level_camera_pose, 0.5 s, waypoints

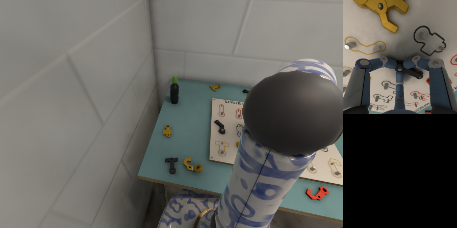R 349 516 338, 1 100 1, 21 -1 98, 17, tips 0 -16 131, 15 8 132, -15 8 132. Base. Camera 1509, 0 74 67, 100 0 0
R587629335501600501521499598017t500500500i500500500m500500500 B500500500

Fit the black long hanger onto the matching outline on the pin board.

R587626335501600501521499598022t500498500i503502500m497501500
